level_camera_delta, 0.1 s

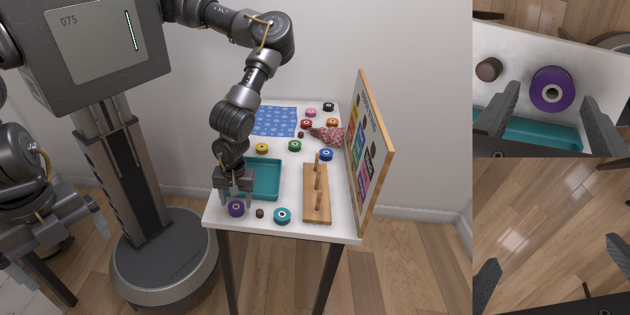R -298 403 258, 0 100 0, 68 0 73, 110. L -37 629 561, 0 100 0, -98 0 19, 64. Base. Camera 1451, -4 63 77, 100 6 0

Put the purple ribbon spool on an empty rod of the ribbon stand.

R500500500500500500500 L500518500500500500498 B500500500
